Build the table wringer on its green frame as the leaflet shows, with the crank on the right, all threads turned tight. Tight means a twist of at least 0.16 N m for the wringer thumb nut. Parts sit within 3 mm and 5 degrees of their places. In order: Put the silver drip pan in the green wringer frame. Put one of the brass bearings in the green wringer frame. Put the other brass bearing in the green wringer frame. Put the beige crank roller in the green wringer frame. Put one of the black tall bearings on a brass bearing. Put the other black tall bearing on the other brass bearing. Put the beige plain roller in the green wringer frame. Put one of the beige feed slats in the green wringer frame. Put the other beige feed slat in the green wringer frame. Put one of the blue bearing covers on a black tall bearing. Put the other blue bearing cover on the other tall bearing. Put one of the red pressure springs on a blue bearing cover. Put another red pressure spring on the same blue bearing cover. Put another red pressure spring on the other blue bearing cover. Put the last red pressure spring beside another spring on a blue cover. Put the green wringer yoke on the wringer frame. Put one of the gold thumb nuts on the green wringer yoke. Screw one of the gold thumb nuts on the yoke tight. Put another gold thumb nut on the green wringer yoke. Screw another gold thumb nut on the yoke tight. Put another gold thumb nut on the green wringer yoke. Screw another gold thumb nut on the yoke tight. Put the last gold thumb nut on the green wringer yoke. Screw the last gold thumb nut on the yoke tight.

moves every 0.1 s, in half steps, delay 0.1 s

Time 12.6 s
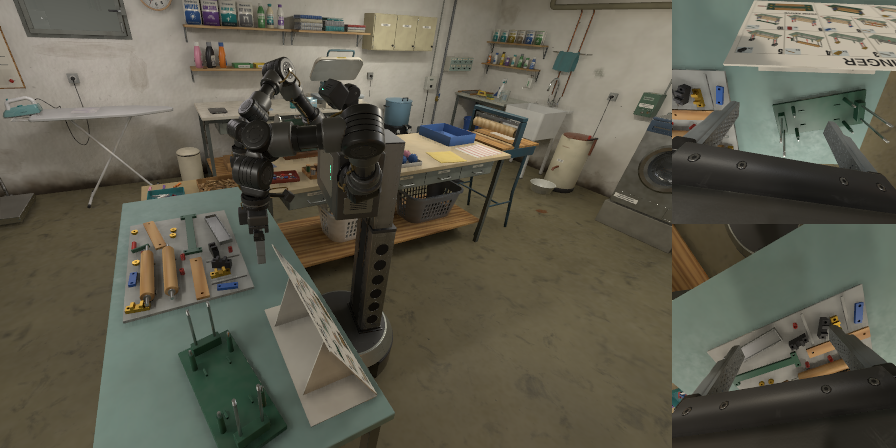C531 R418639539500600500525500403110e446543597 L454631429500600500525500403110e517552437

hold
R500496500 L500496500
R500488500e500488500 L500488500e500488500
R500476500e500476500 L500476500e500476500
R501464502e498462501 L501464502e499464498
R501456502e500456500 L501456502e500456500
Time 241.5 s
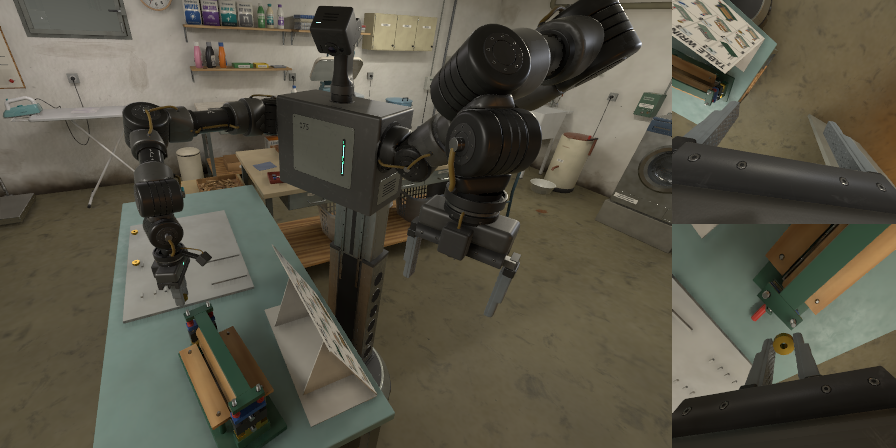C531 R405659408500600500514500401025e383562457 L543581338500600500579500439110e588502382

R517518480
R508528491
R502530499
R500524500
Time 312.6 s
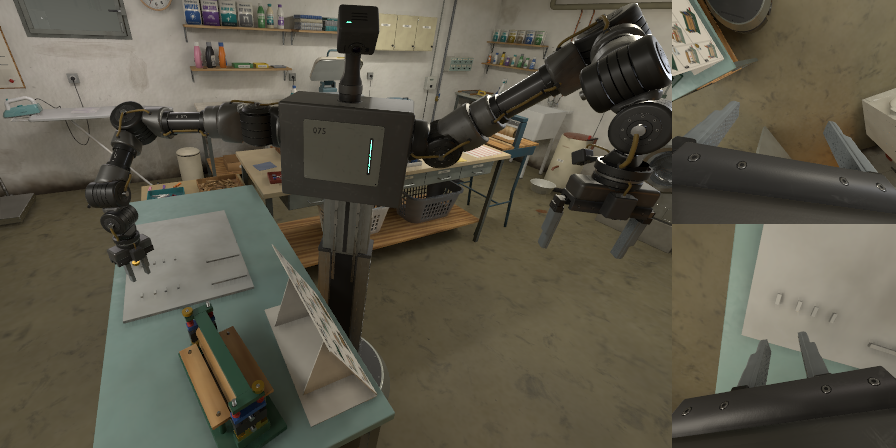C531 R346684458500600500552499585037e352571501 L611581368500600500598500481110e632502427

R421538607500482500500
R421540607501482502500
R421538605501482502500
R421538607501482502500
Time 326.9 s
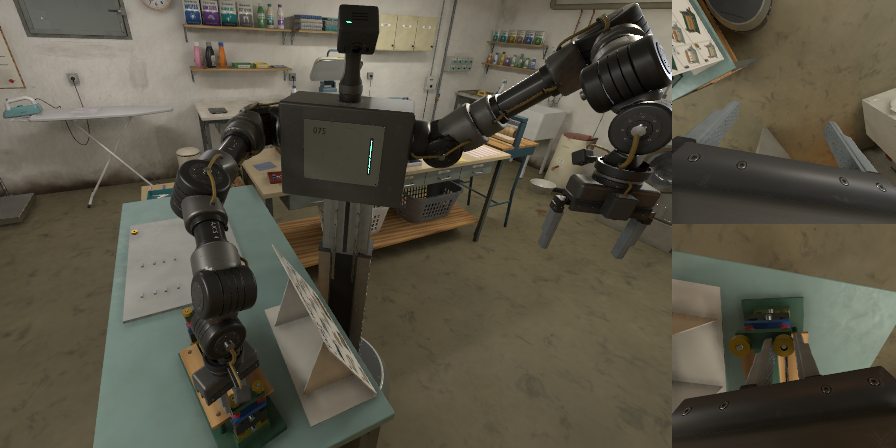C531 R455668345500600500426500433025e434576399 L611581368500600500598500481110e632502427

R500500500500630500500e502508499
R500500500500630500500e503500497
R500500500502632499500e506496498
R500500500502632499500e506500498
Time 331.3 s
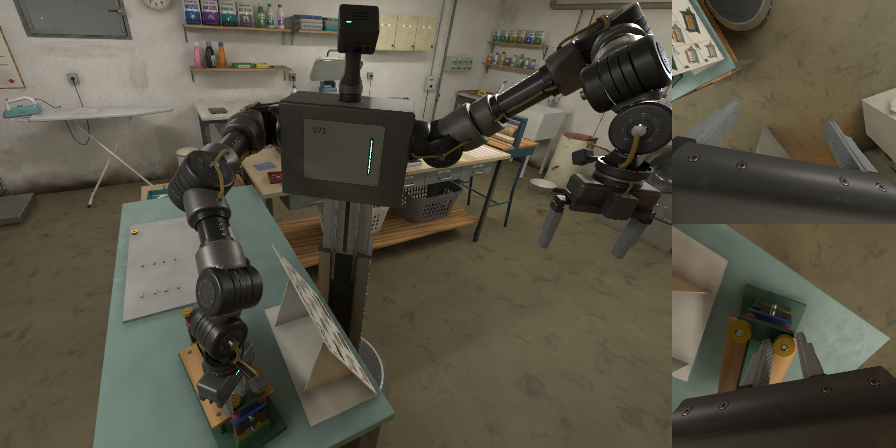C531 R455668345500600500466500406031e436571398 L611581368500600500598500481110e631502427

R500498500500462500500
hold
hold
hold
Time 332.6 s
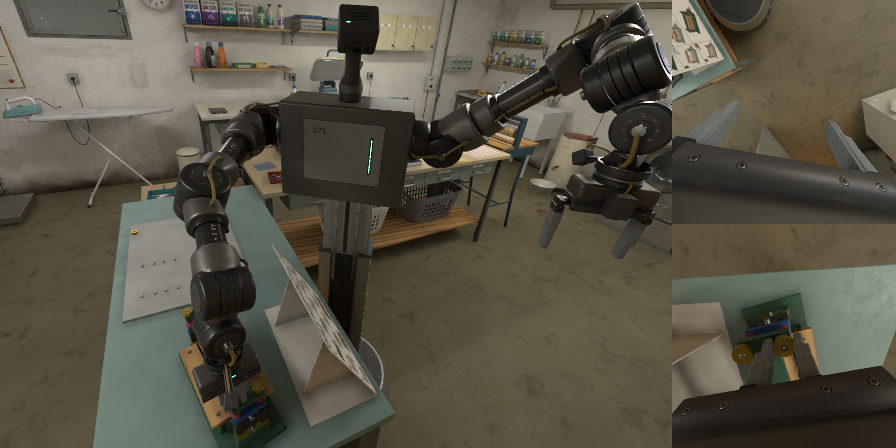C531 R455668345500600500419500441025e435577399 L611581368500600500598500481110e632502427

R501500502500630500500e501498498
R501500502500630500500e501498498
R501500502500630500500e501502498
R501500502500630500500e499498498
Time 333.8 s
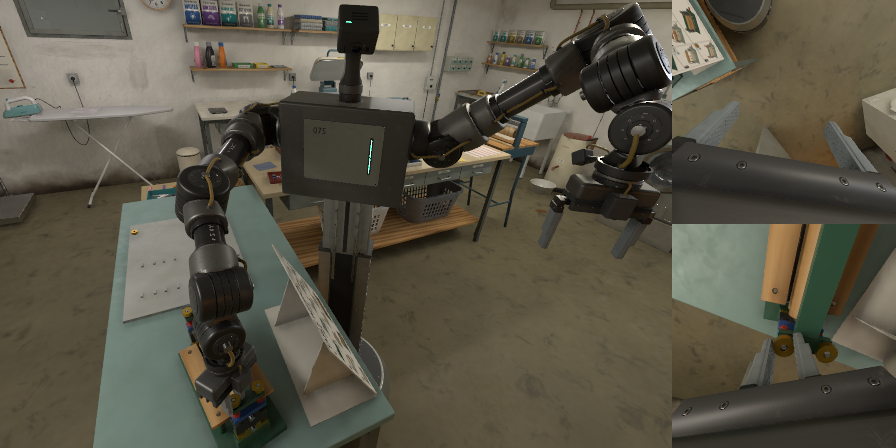C531 R454668345500600500555500583025e435579399 L611581368500600500598500481110e632502427

R500500500500630500500e498494501
R500500500500632500500e500500500
R500500500500630500500e502504499
R500500500500624500510
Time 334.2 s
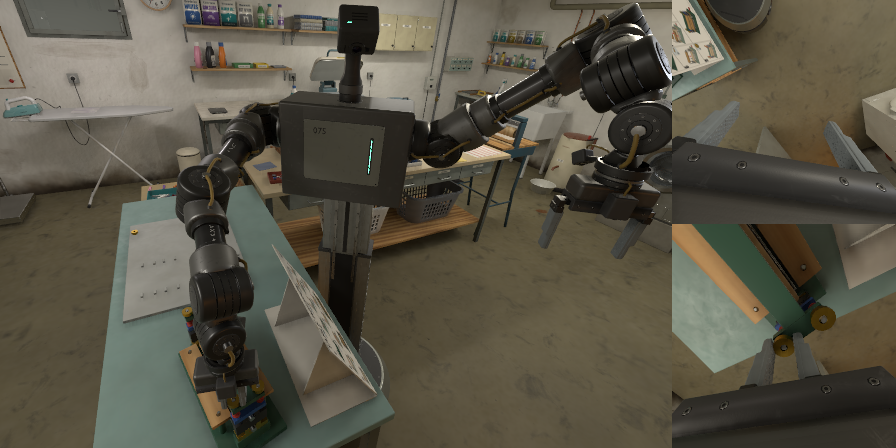C531 R455668345500600500600500510025e435578399 L611581368500600500598500481110e632502427

R500500500500582500506
R500500500500528500500
R500500500500458500500
R500500500500406500500
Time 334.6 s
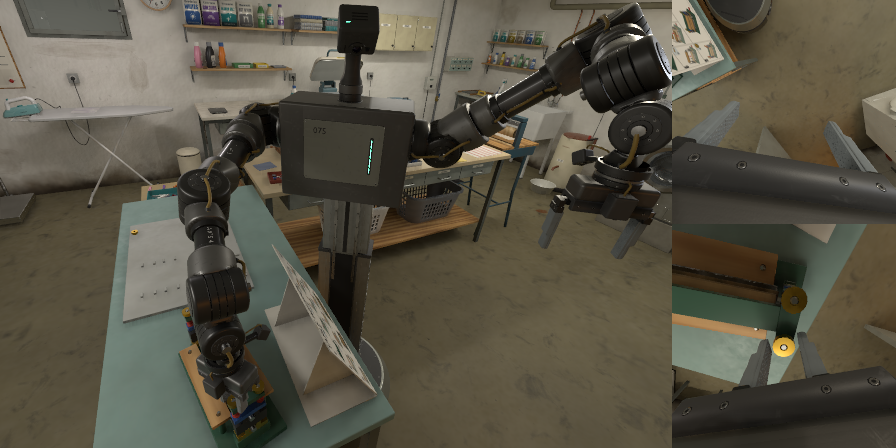C531 R455668345500600500589500454035e436580399 L611581368500600500598500481110e632502427

R500498500500376500500e498474499
R501500502500370500500
R498498501500370500500
R498500501500370500500
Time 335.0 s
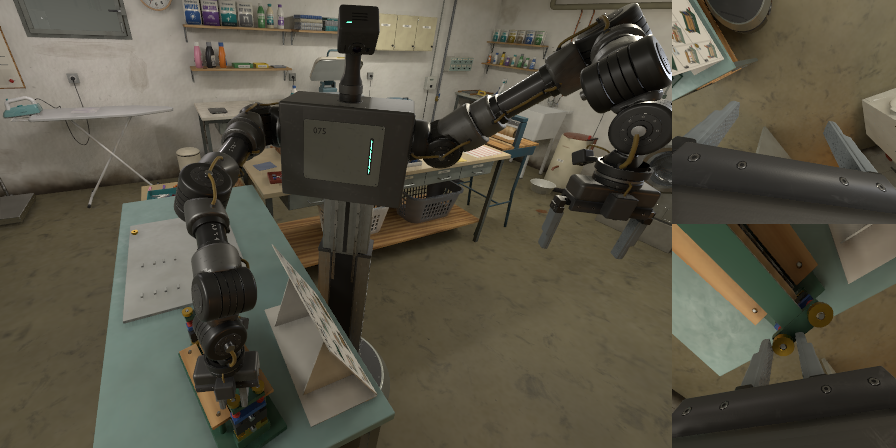C531 R455668345500600500597500525031e435576399 L611582368500600500598500481110e631502427

R498500501500368500500
R501500502500368500500
R501500502500370500500e501486498
R500498500500370500500e501498498
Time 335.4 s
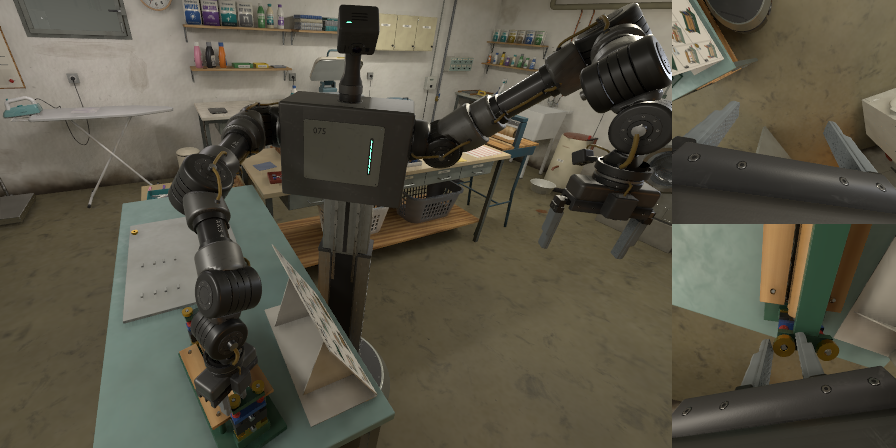C531 R455668345500600500541500591031e436571398 L611581368500600500598500481110e631502427

R500500500500368500500e500502500
R500500500500368500500e500502500
R500500500500370500500e500500500
R500500500500368500500e500502500
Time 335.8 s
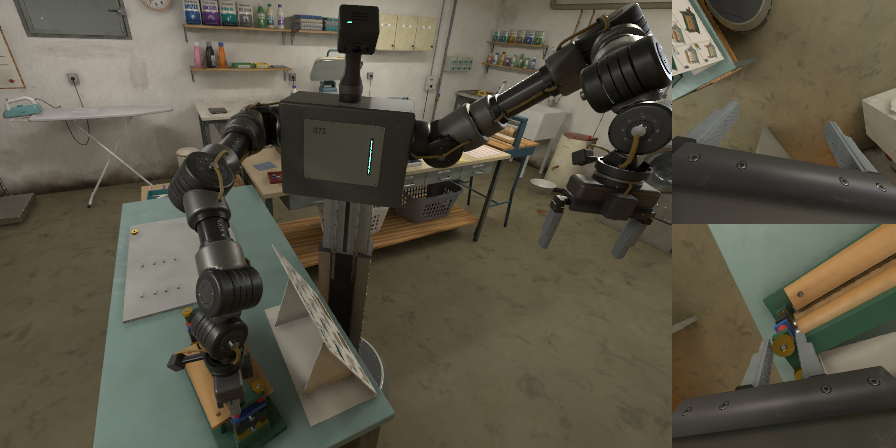C531 R455668345500600500456500590031e436571398 L611582368500600500598500481110e632502427

R500500500500370500500e501498502
R500500500499370498500e498500499
R500498500499368498500e496496501
R498500501500368500500e499500502
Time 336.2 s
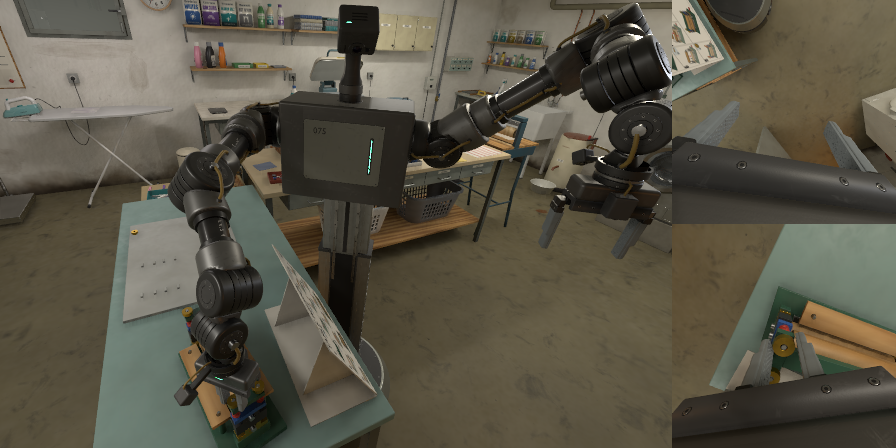C531 R455668345500600500402500522031e436571398 L611581368500600500598500481110e631502427

R498500501500370500500e502500499
R500500500500370500500e502504499
R500500500500368500500e502502499
R501500502500370500500e501496502
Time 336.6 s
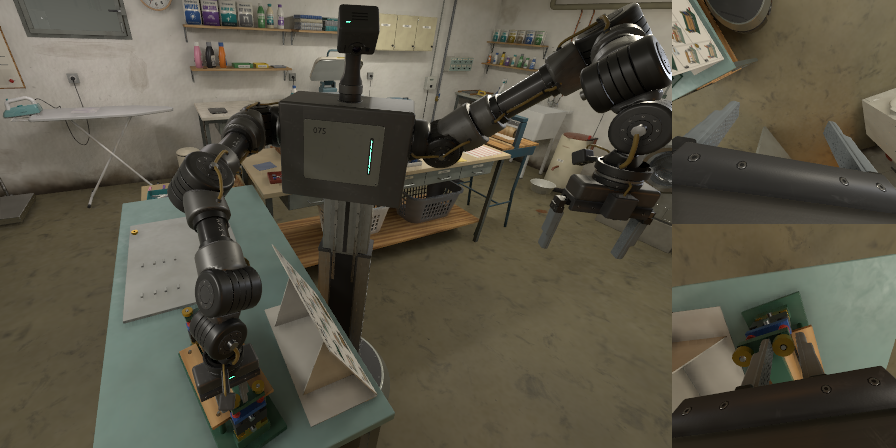C531 R454668345500600500422500438031e436571398 L611581368500600500598500481110e632502427

R500498500499370498500e498494501
R500498500499378498479e496500501
R500500500500416500500
R500502500500462500500
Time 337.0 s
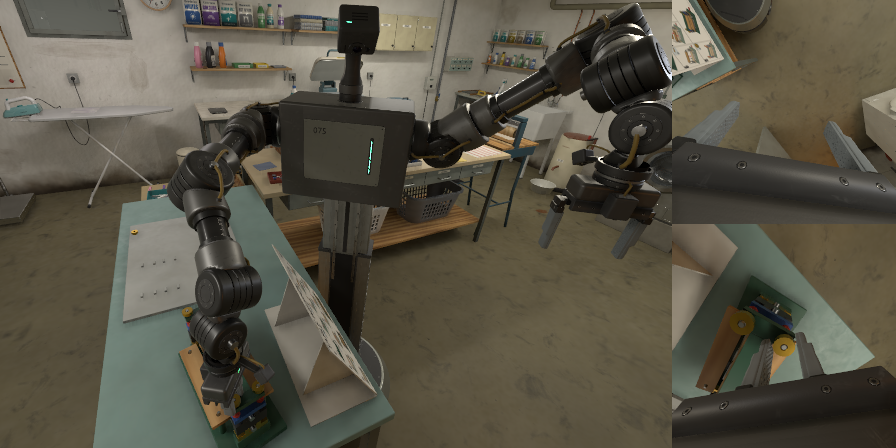C531 R455668345500600500497500400026e435571398 L611582368500600500598500481110e632502427

R500502500500492500500
hold
hold
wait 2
R500502500500548500500
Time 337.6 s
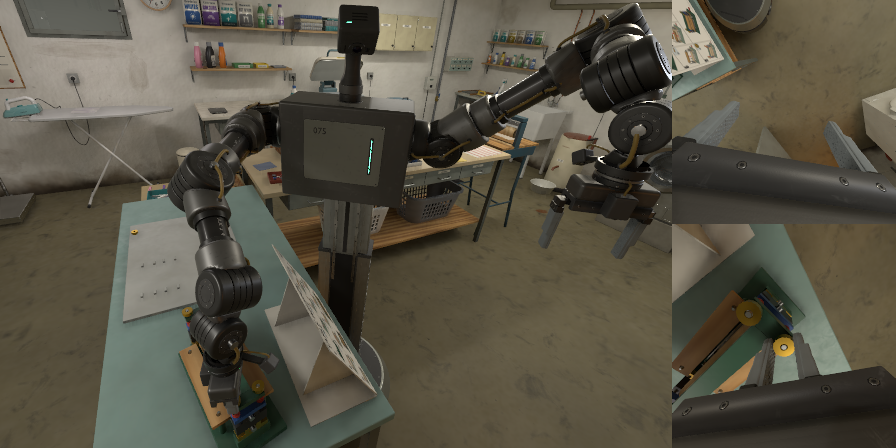C531 R455668345500600500514500401025e436570398 L611581368500600500598500481110e631502427

R500502500500598500500
R500502500500628500500
R500502500500634500500
R500502500500632500500
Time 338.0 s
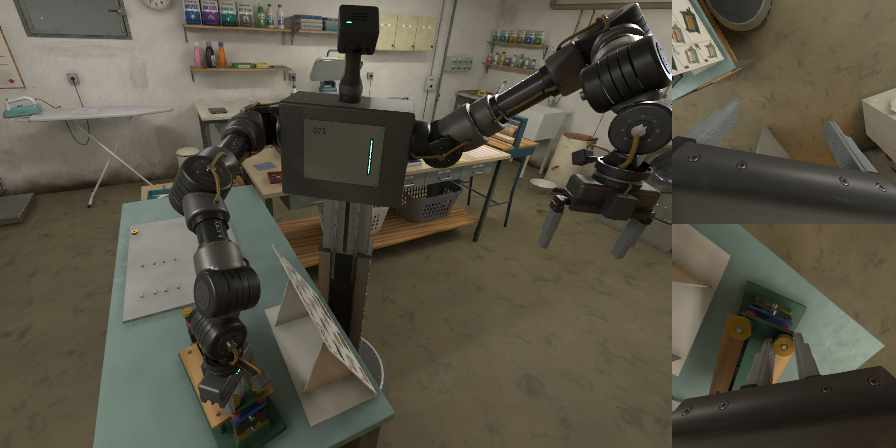C531 R455668345500600500463500407025e435574398 L611581368500600500598500481110e631502427

R500502500500634500500
R500502500500632500500e501516502
R500502500500632500500e501508502
R500502500500632500500e502502499
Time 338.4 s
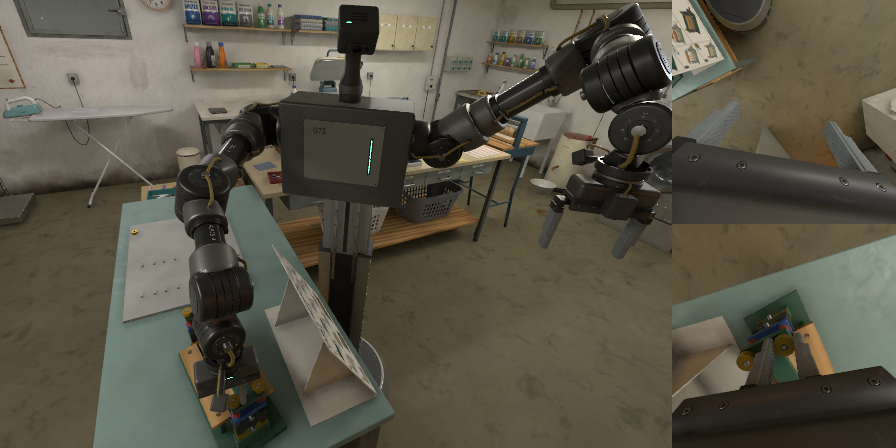C531 R455668345500600500405500470025e435578399 L611581368500600500598500481110e631502427

R500502500502632499500e506502500
R500502500502632499500e506500500
R500502500500632500500e500500500
R500502500500634500500e498502501
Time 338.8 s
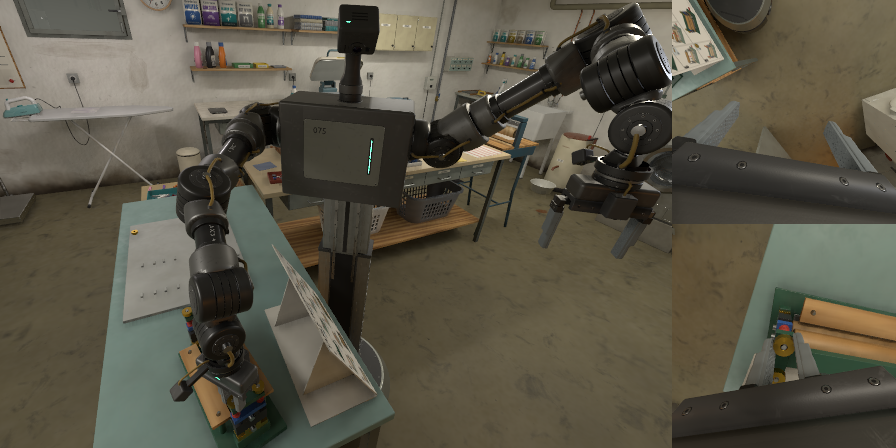C531 R455668345500600500417500555025e435578399 L611581368500600500598500481110e632502427

R500502500500632500500e500502500
R500502500500632500500e503502497
R500502500500632500500e502502499
R500502500502632499500e506502500
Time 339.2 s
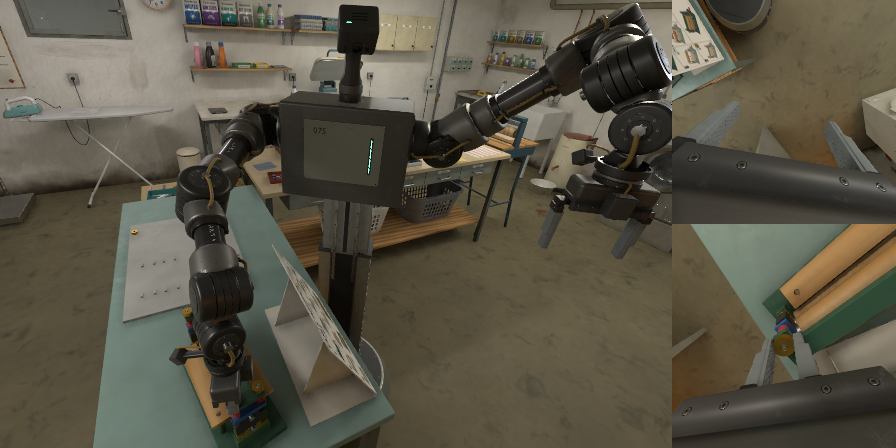C531 R455668345500600500480500598025e435578399 L611581368500600500598500481110e632502427

R500502500502632499500e504502501
R500502500500630500500e500502500
R500502500500632500500e500502500
R500502500500634500500e502500499
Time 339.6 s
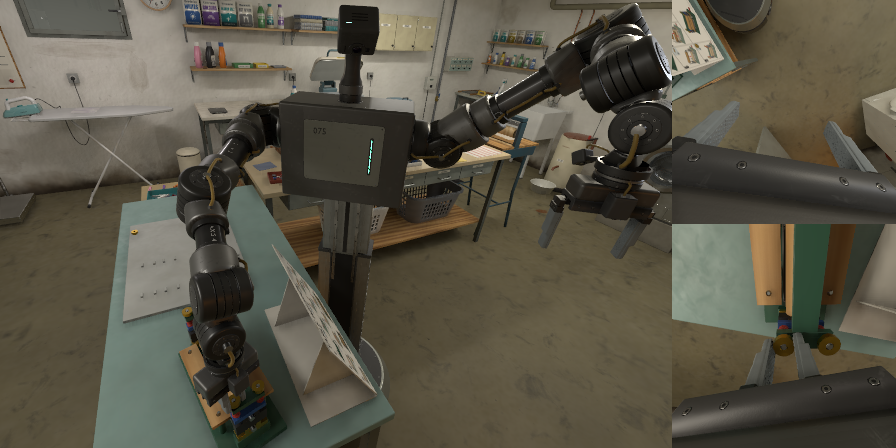C531 R455668345500600500572500570025e435579399 L611581368500600500598500481110e631502427

R500502500500634500500e502502499
R500502500500632500500e502504499
R500502500500622500510
R500502500500582500506
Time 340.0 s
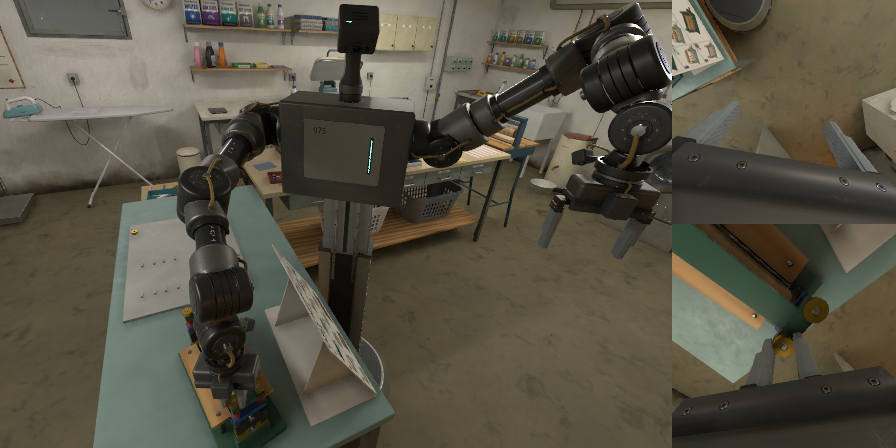C531 R455668345500600500599500487025e435579399 L611581368500600500598500481110e632502427

R500502500500530500500
R500502500500460500500
R500502500500406500500
R500502500500374500500
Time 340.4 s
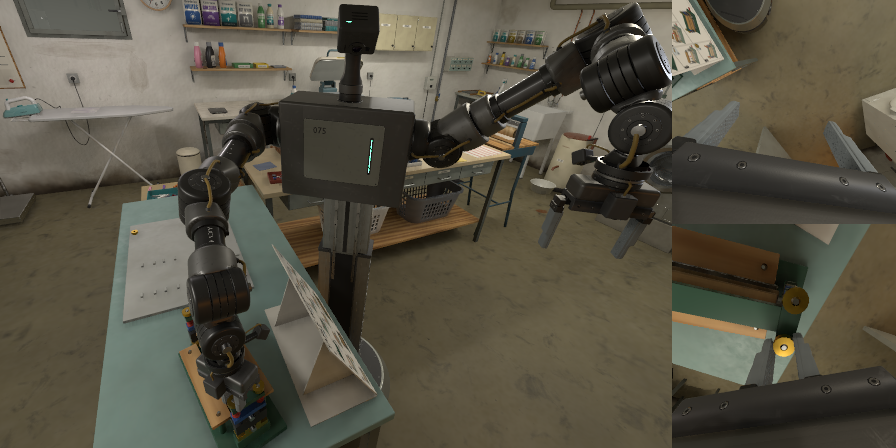C531 R455668345500600500592500462025e436580399 L611581368500600500598500481110e632502427

R500500500500368500500e497472497
R500498500500370500500
R499498502500370500500
R498498501500370500500
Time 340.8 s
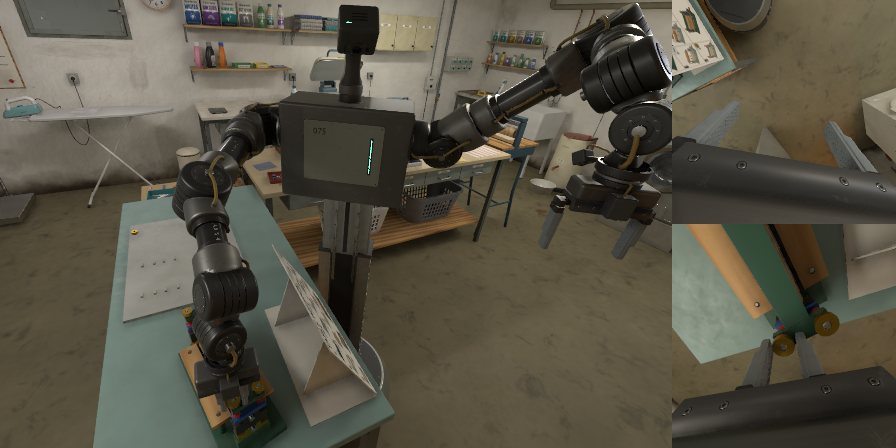C531 R455669345500600500593500536031e435575399 L611582368500600500598500481110e631502427

R498498501500370500500
R500500500500370500500e503490497
R500500500500368500500e501500498
R500502500500370500500
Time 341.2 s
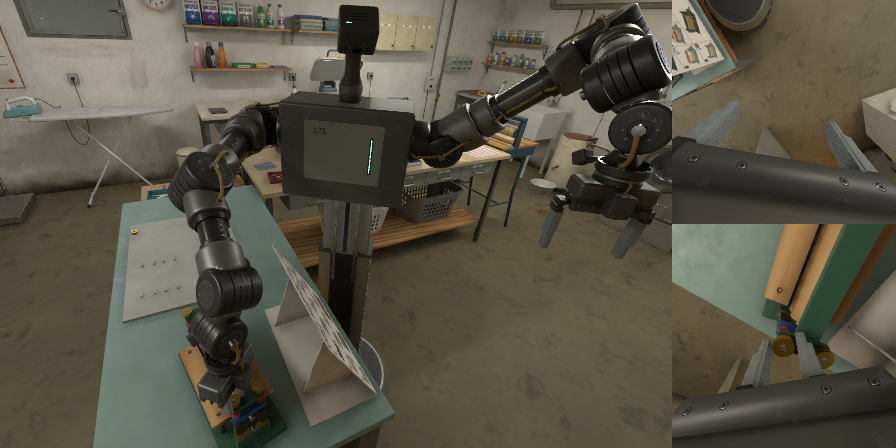C531 R455668345500600500520500598031e436571398 L611581368500600500598500481110e631502427

R500500500500370500500e501500502
R500498500500368500500e500504500
R501500502499370498500e496504499
R500500500499368498500e498498499
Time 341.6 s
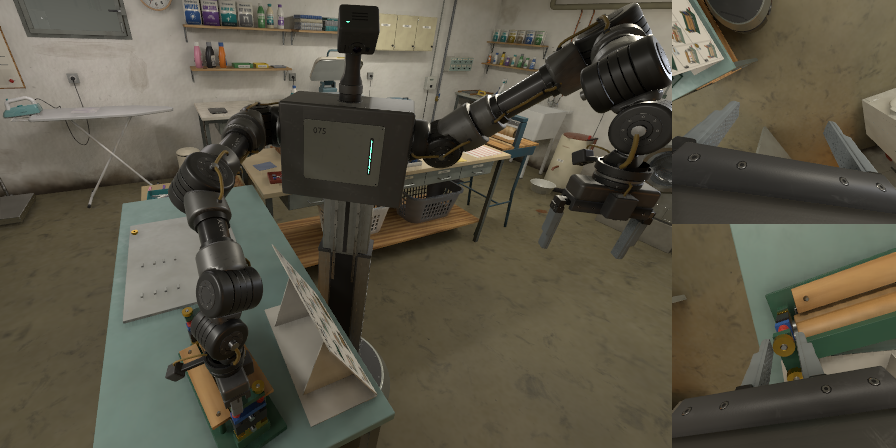C531 R455669345500600500438500578031e436571398 L611582368500600500598500481110e632502427

R500500500500370500500e502500499
R500500500500370500500e502504499
R499498498500368500500e501498502
R500500500499370498500e498498501 Le500500500
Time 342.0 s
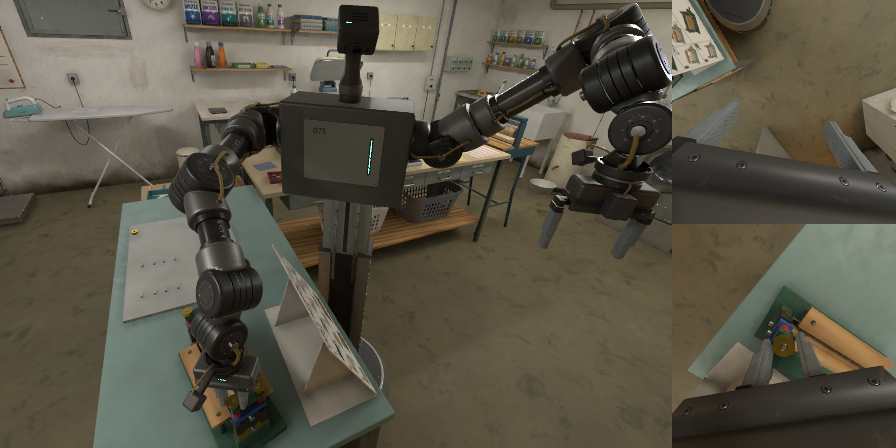C531 R455669345500600500400500500031e436571398 L611581368500600500598500481110e631502427

R501500502499368498500e498498501
R498498501500370500500e501498502
R499502502500368500500e502502499
R500500500500370500500e502500501
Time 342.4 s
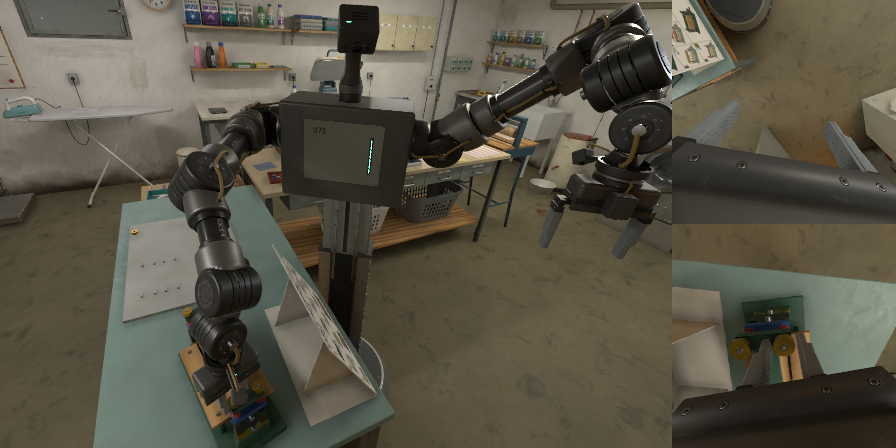C531 R454669345500600500437500422031e436571398 L611581368500600500598500480110e631502427

R500498500499378498479e498498501
R501502502500418500500
R500500500500462500500
hold
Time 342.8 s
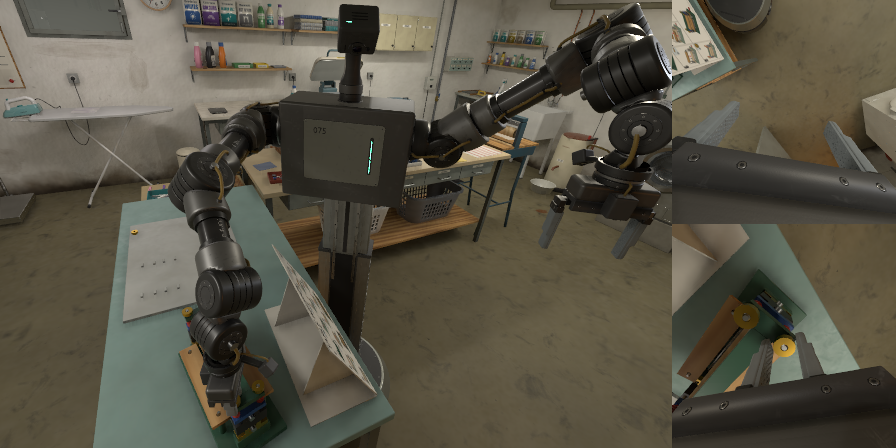C531 R455669345500600500510500401028e436571398 L611581368500600500598500481110e632502427

hold
hold
R500500500500500500500
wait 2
R500500500500550500500
R500500500500598500500
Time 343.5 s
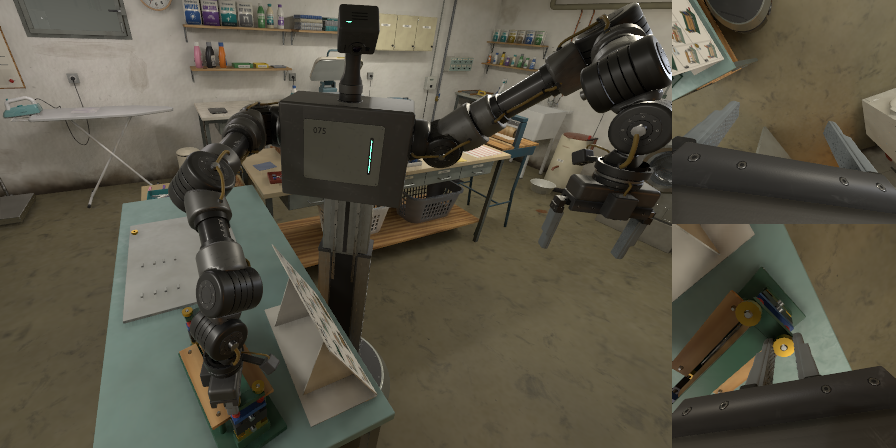C531 R455669345500600500514500401024e436571398 L611581368500600500598500481110e632502427

R500500500500630500500
R500500500500630500500
R500500500500632500500
R500500500500632500500
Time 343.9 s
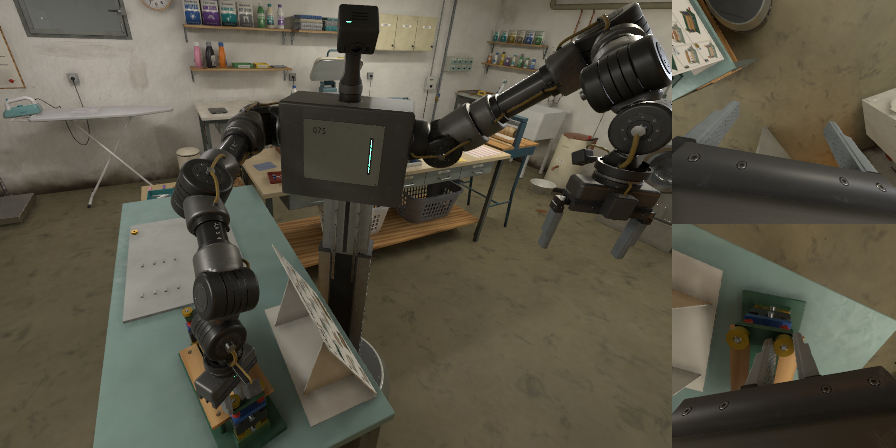C531 R455669345500600500443500418024e435575399 L611581368500600500598500481110e632502427

R500500500500632500500
R500500500500630500500e500506500
R500500500500630500500e498498501
R500500500500632500500e499496498
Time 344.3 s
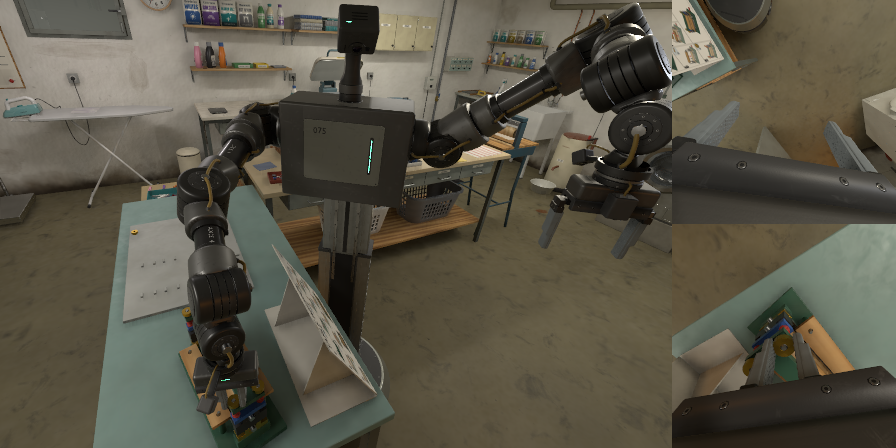C531 R455669345500600500400500493024e435579399 L611581368500600500598500481110e632502427

R500500500500630500500e499500498
R500500500500632500500e501500498
R500500500502632499500e506500500
R500500500502632499500e506500500
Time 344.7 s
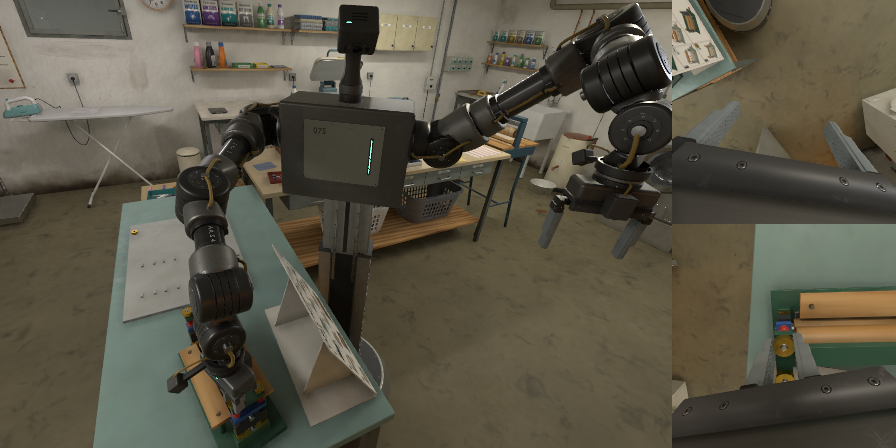C531 R455669345500600500432500573024e435579399 L611582368500600500598500481110e632502427

R500500500500630500500e500500500
R500500500500630500500e501504498
R500500500502630499500e504500501
R500500500502626499500e504496501
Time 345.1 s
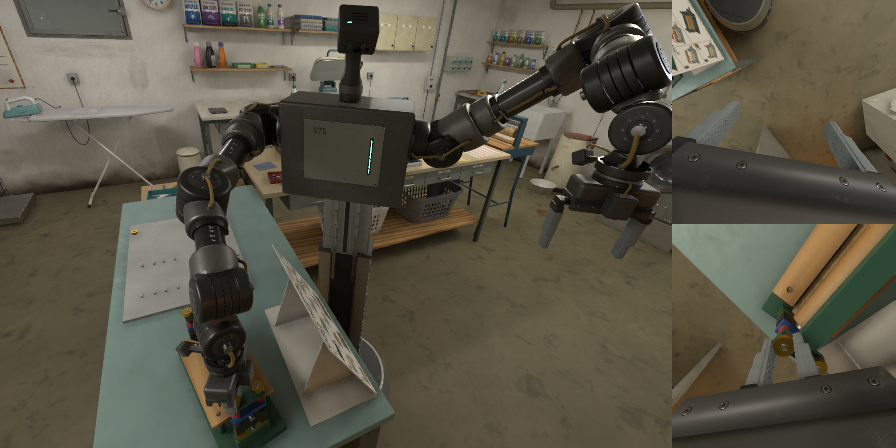C531 R455669345500600500514500599024e435579399 L611581368500600500598500481110e632502427

R500500500500608500500
R500500500500586500500e501502498
R500500500502574499500
R500500500502570499500e504496501
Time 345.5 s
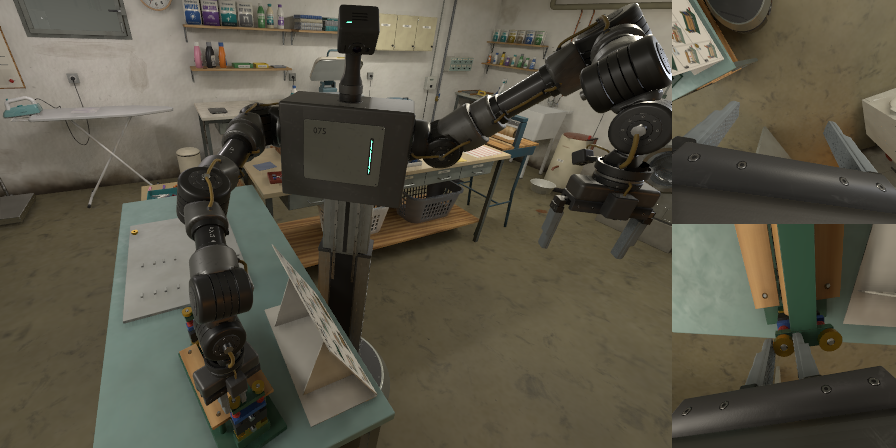C531 R455669345500600500573500568024e435579399 L611581368500600500598500481110e632502427

R500500500500570500500
R500500500500566500500
R500500500500546500500
hold
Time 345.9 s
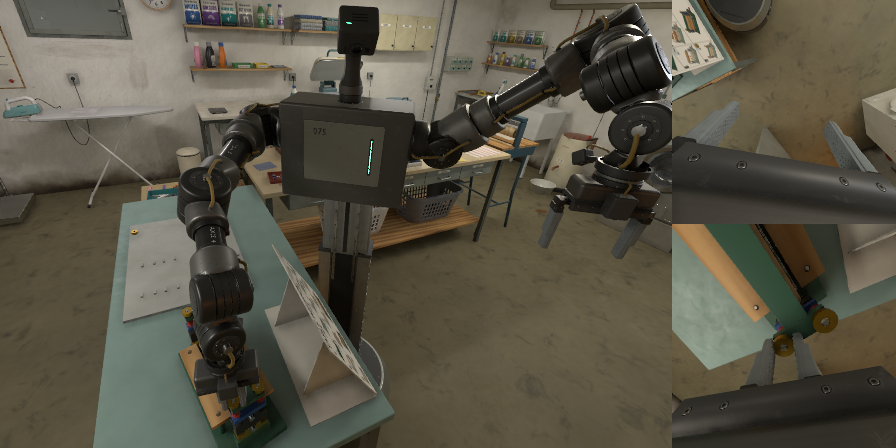C531 R455669345500600500598500522024e436579399 L611581368500600500598500481110e631502428

hold
hold
R500500500500502500510
hold
